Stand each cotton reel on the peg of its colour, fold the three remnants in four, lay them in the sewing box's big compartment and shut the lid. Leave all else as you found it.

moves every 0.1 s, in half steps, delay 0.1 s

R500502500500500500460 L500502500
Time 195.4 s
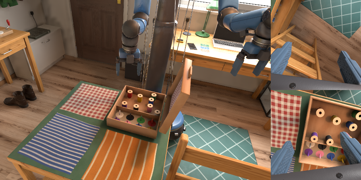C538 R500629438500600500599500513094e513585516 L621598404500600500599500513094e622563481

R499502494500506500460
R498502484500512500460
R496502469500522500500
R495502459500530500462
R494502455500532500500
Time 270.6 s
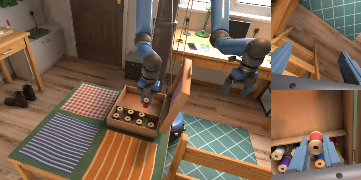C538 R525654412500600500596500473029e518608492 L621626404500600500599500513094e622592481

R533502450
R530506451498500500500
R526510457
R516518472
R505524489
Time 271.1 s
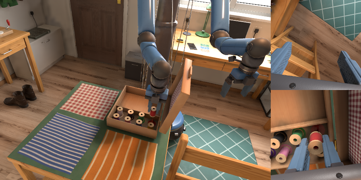C538 R533655400500600500596500473029e522601479 L621626404500600500599500513094e622592481

R500518498
hold
R500502502
hold
hold
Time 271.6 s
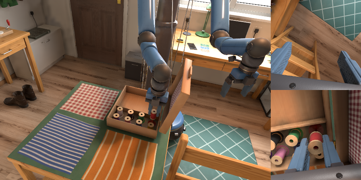C538 R534658398500600499596500473029e522600478 L621626404500600500599500513094e622592481

R500508500
R500512500
R500512500
R500512500
R500514500
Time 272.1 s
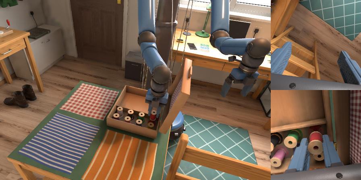C538 R534660398500600500596500473029e522600478 L621626404500600500599500513094e622592481

R500514500
R500512500
R500512500
R500514500
R500514500
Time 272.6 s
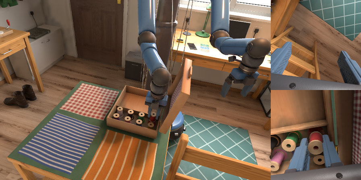C538 R534663398500600500596500473029e522600478 L621626404500600500599500513094e622592481

R500512500
R500512500
R500514500
R500514500
R500512500
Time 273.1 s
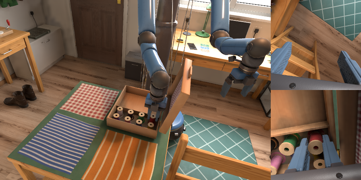C538 R534667398500600500596500473029e522600477 L621626404500600500599500513094e622592481

R500512500
R502512500
R502510500
hold
R500504500
hold
